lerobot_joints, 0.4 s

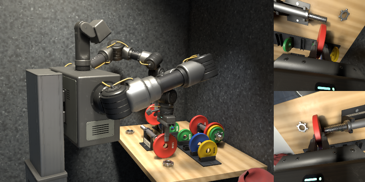R joints 109 12 -109 116 -69 10 26, 439 -86 954, 0 0 -100, 22 98 0, 15. L joints 117 19 -118 88 -71 26 -36, 578 189 1026, 0 0 -100, 23 97 0, 15. Torso joints 722. Base. Camera -422 -1141 1436, 54 82 -18, 84 -54 2
{"right_j1.pos": 108.7, "right_j2.pos": 11.7, "right_j3.pos": -109.0, "right_j4.pos": 116.5, "right_j5.pos": -68.7, "right_j6.pos": 9.7, "right_j7.pos": 26.3, "right_grip.pos": 14, "left_j1.pos": 116.5, "left_j2.pos": 18.9, "left_j3.pos": -118.3, "left_j4.pos": 88.3, "left_j5.pos": -71.5, "left_j6.pos": 25.5, "left_j7.pos": -35.7, "left_grip.pos": 14, "t1.pos": 722.0, "forward.pos": 0.0, "left.pos": 0.0, "turn_left.pos": 0.0}

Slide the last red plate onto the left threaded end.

{"right_j1.pos": 109.2, "right_j2.pos": 12.0, "right_j3.pos": -108.7, "right_j4.pos": 117.1, "right_j5.pos": -68.8, "right_j6.pos": 10.0, "right_j7.pos": 26.7, "right_grip.pos": 0, "left_j1.pos": 115.3, "left_j2.pos": 28.8, "left_j3.pos": -118.7, "left_j4.pos": 103.7, "left_j5.pos": -69.3, "left_j6.pos": 17.7, "left_j7.pos": -30.5, "left_grip.pos": 0, "t1.pos": 721.7, "forward.pos": 0.0, "left.pos": 0.0, "turn_left.pos": 0.0}
